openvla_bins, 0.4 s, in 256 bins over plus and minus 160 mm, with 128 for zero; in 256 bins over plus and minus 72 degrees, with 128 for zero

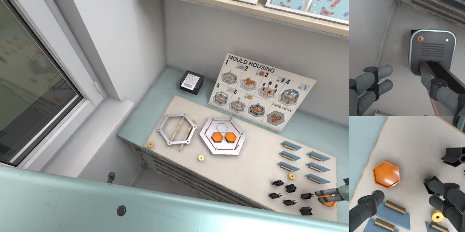R 623 321 666, 0 52 86, -99 9 -6, 61, tips 0 -40 145, 12 38 146, -12 38 146. L -226 330 641, 0 52 86, 99 13 -8, 38, tips 0 28 146, 12 -27 147, -12 -27 147. Base. Camera 826, 0 -52 -86

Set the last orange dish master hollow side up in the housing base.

158 141 140 128 127 126 125 128 128 128 128 128 128 128 128 128 128 128 128 128 128 128 78 128 128 128 128 128 128 128 128 128 128 128 128
